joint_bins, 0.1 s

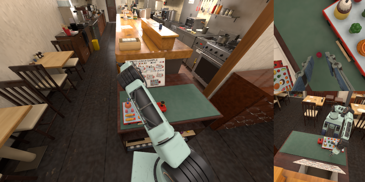R joints -38 66 -34 59 18 67 106, 627 176 67, -2 -26 -97, -100 6 0, 36. Torso joints 369. Base. Camera 1 142 708, 70 6 -71, 8 -100 0

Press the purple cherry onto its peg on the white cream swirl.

129 123 130 135 130 122 123 67 128 128 128 128
